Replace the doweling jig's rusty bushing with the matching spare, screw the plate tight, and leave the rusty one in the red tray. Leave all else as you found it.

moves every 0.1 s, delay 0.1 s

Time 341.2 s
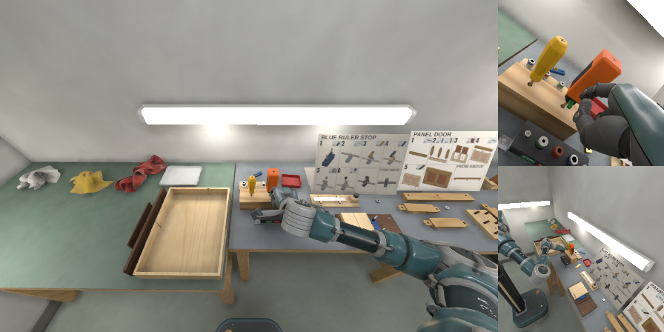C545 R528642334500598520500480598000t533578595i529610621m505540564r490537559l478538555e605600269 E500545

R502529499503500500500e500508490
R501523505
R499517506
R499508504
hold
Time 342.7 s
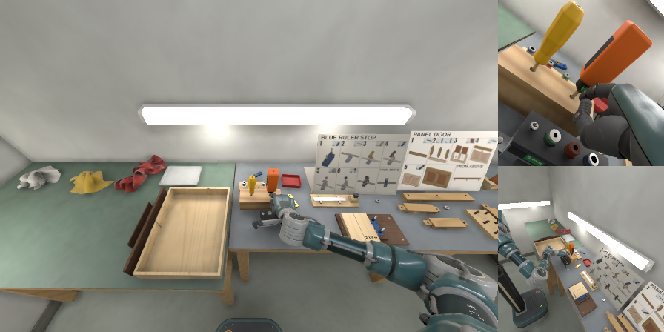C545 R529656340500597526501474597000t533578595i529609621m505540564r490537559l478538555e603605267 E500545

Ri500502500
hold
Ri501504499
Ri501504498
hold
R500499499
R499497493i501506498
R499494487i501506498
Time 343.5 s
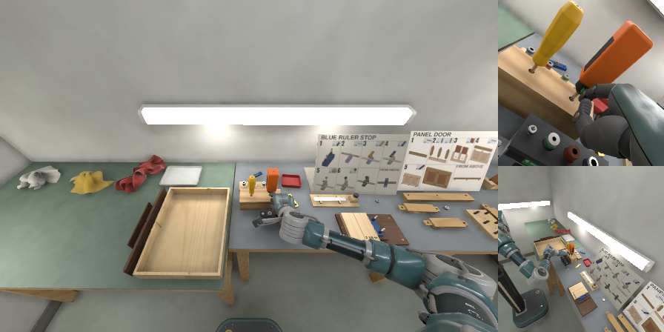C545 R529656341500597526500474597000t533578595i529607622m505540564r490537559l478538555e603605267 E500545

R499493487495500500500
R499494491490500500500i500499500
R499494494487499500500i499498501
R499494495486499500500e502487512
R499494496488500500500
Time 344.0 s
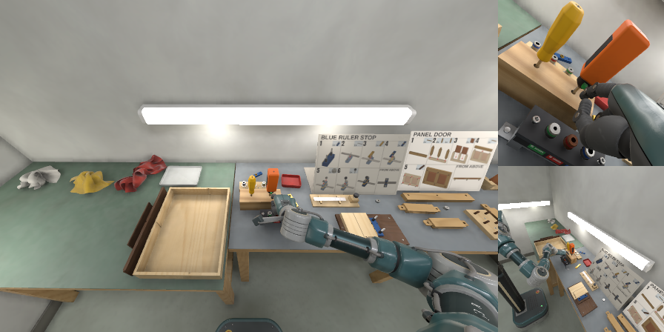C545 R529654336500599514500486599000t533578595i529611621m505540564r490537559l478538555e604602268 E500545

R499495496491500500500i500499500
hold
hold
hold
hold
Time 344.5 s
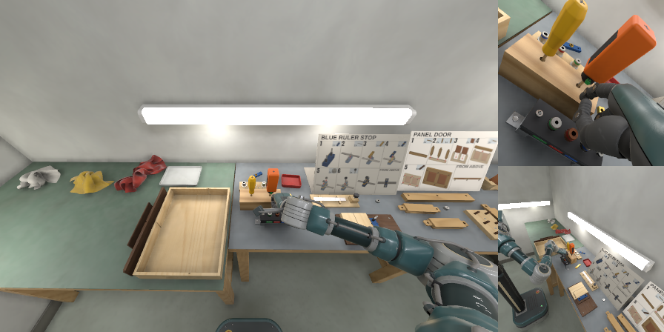C545 R529652334500600501500499600000t533578595i529610621m505540564r490537559l478538555e604599272 E500545

Rt500493508i499500501m500499504
Rt497473523i498498502m500499522r500501501
Rt490439531i496497502m500526552r500500502l501500502
Rt487429521i496496502m501560554r500501505
Rt486442506l501501504
Rt491465497m501537508
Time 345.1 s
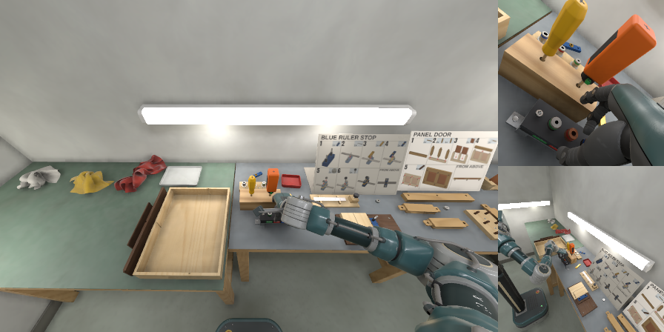C545 R529652334500600501500499600065t522513627i524607624m506578624r490538562l479538556e604600272 E500545

Rt495483496m500518499r500501501
Rm500510499r500501501
Rr500501501l500500501
R501500503t500508501i500490501m500492500r500501502
R505500511501501500500t500514501i500485501m500487500
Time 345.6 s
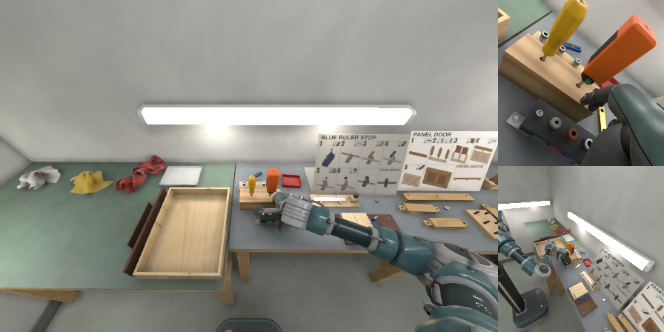C545 R529652334500600501500499600096t515489623i524605624m506606625r490539565l478539559e604600272 E500545

R505505513t500515501i500486501m500488500
R502514508t500512500i500490500m500488500
R500515502t500505500i500495500m500495500
Rt500503500i500497500m500495500
R500501499t500505500m500499500r500500499
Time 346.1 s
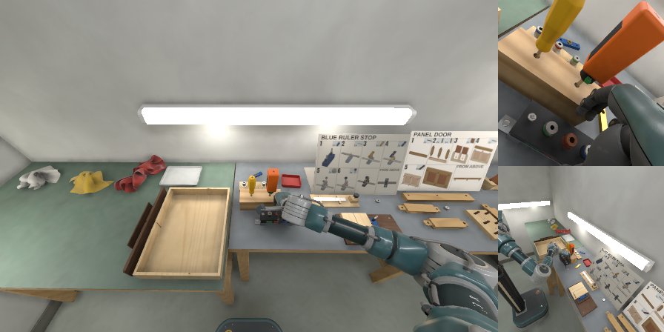C545 R531657338500600501501499600066t515507624i524587625m506588625r490540566l478539560e603601272 E500545

Rt500510500i500497500m500497500r500501498l501501498
Rt500501500i500499500m500499500r500501500l501500500
Rt500497500m500499500r500500501
Rt500495500l500500501
R499499500
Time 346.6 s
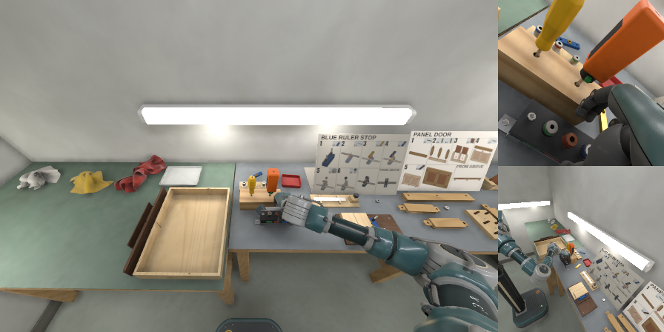C545 R531657338500600501501499600060t515510625i524585625m506586625r490540566l479539560e603601271 E500545

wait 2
R499499499
hold
R499500499
R499506500501500499500
R499513500
R498515499
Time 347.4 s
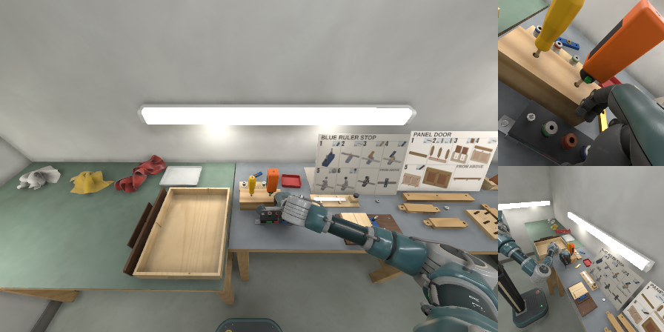C545 R531658339500600502501498600062t515509625i524585625m506586625r490540566l479539560e603601271 E500545

R498514499
R499508499
hold
hold
Rt500505500i500495500m500495500
hold
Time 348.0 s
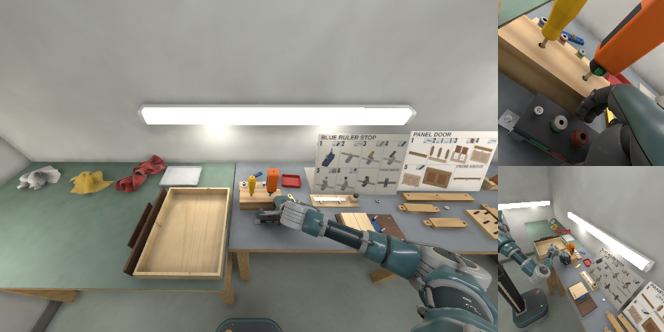C545 R531663339500600502501498600061t515509625i524585625m506584625r490540566l479539560e601604271 E500545

R499500499i500495500m500495500
Rt500499500i500495500m500495500
Ri500495500m500495500
Ri500495500m500495500
Ri500495500m500495500
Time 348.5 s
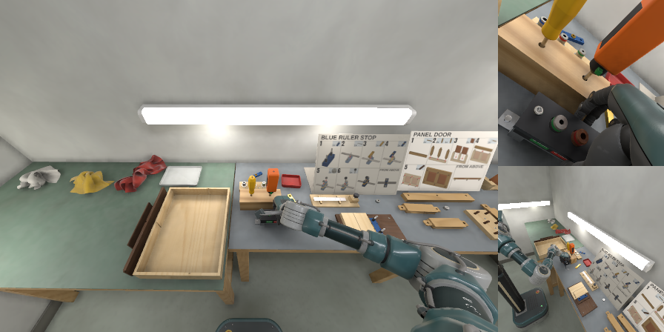C545 R531664339501600502501498600050t515511625i524577626m506576625r490540566l479539560e601604271 E500545

Ri500495500m500495500
Ri500494500m501500500
Rt500507499i500498499m500499499
Rt501516498i499495498m500495498r500500497l500500498
Rt501523497i499491498m500491497l501500497
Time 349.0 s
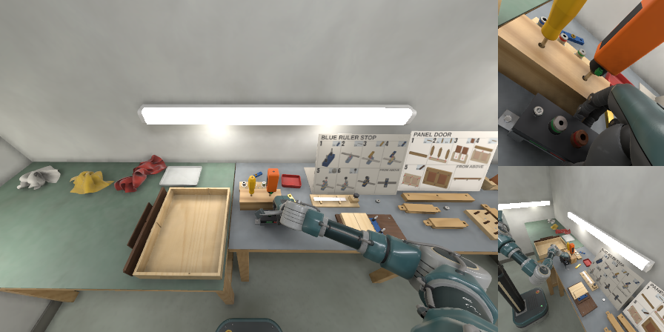C545 R531664339501600502501498600047t515511624i524572625m506573625r490540566l479539560e601604271 E500545

Rt501522497i499489498m500490497r500500497
Rt501522497i499487498m499488497r500500497l501501497
Rm499487497r500500497
Rt502522496i499487497m500493499r500500497l500500498
Ri499488497r500500497l500500498
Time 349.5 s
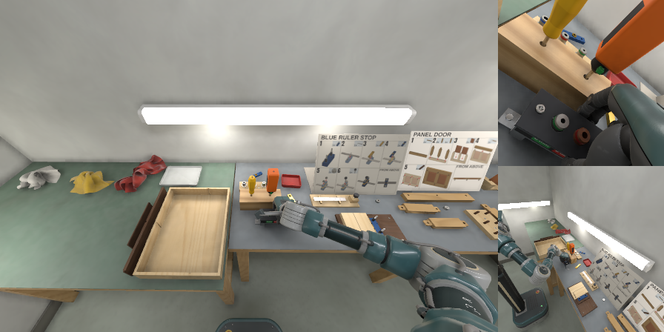C545 R531664339501600502501498600036t515516624i524569625m506566624r490540561l479540555e601604271 E500545

Rt501514498i499493499m500497499r500500499
Rt500503500i500499500m499500500r500500501l500500501
Rt500499500i500501500m499501500
Ri500502500m500502500
Rt500500499i500503500m500503500
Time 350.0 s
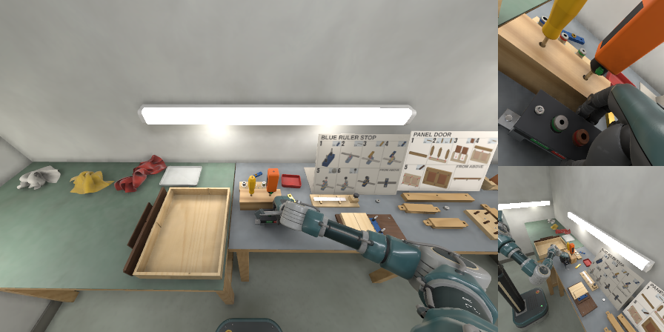C545 R531664339501600502501498600040t515513625i524570625m506567624r490540561l479540555e601604271 E500545

Rt500499500i500503500m500503500
Rt500495500i500510500m500512500r500500502l501500501
Rt500492500i500512500m500517500r500500503l500500502
Rt500494500m501517500r500501503l500499503
Rt500499500m501506500r500500502
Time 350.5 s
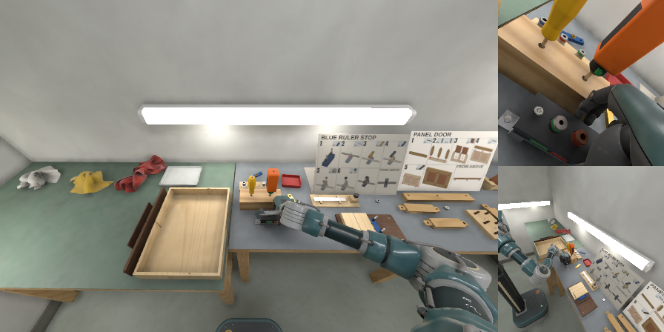C545 R531663339500600502501498600061t515507624i524582625m506583625r490540563l479540557e601604271 E500545

R499499499t500503500r500500502l500500502
R498496499t500504500m500501501
R497495498
Rr500500501
Rm500499500
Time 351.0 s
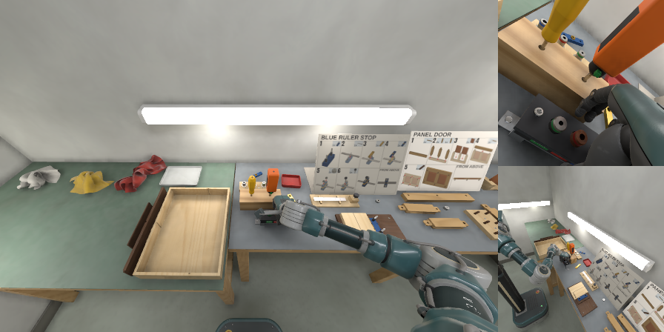C545 R531662339500600502501498600061t515509624i524584625m506586625r491540565l478539559e602603271 E500545

R499499499
hold
Rt500505500i500495500m500496500
Rm500495500
Rt500505500i500495500m500495500
Rt500504500i500495500m500495500
Rt500499500i500495500m500495500
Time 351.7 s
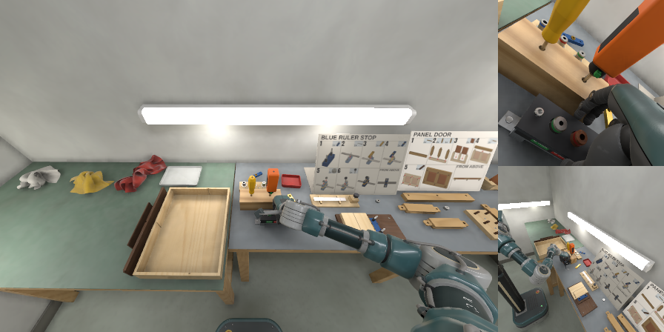C545 R531662339501600502501498600051t515513624i524578625m506580625r491540566l478539559e602603271 E500545

Ri500495500m500495500
Ri499500500m500495500
Ri500501500m500494500
Rt500507499i500496499m500498499
Rt501516499i500492499m500495498r499500497l501500498
Rt501524496i499489498m500491496
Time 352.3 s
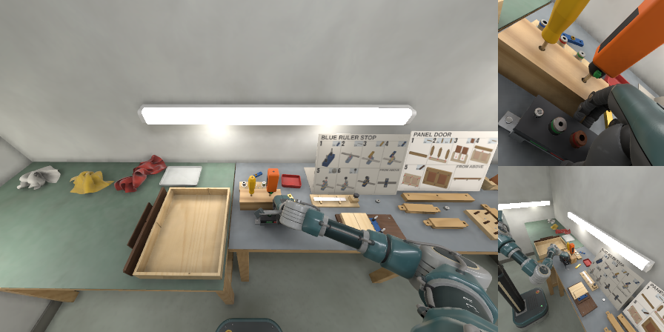C545 R531662339501600502501498600048t515512624i524575625m506574626r491540566l478539559e602603271 E500545

Rm500490497r500500497l501500497
Rt502523496i499488498m499488497r500500497
Rl501500498
Rr500500497l500500498
Rl500500498
Rr500501497l500500498
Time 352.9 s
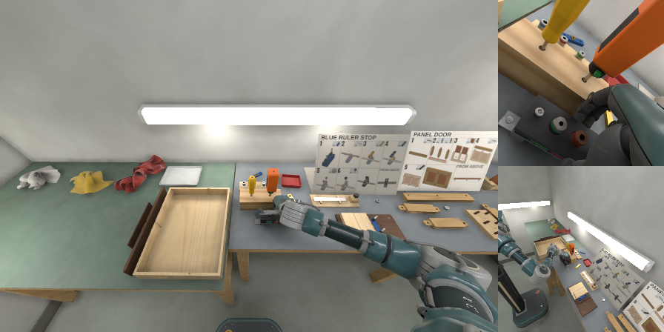C545 R531662339500600502501498600045t515514624i524574625m506574625r490540560l479539554e602603271 E500545

hold
R499499499r500501498l500501498
R499497499
R499495499
R499494499r500501499l500501499
R499494499
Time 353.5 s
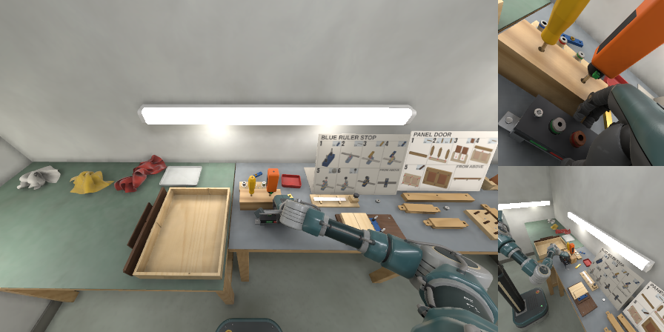C545 R531661338501600502501498600045t515514624i524574625m506574625r490541557l478540552e602603271 E500545

R499493499500500501500
R499493499r499501499l500501500e503494502
R499493499
R499493499
R499493499
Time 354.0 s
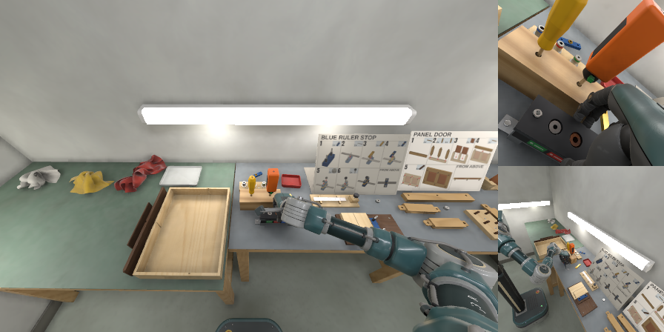C545 R531658338500600502501498600045t515514624i524574625m506574625r490542556l478542551e603601271 E500545

R499494499
R499495499
hold
R499498500
hold
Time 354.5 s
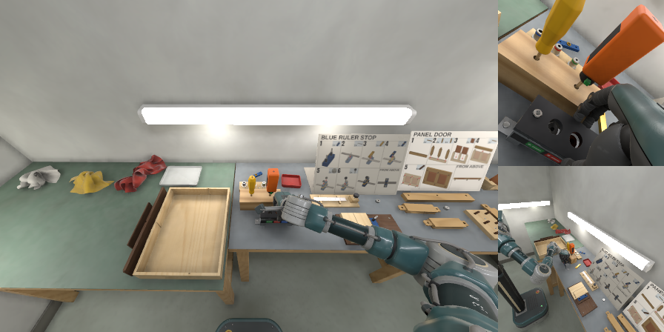C545 R531656338500600502501498600045t515514624i524574625m506574625r490542556l478542551e603601272 E500545

R499499499
R499498498
R499491497
R499485494
R501486483
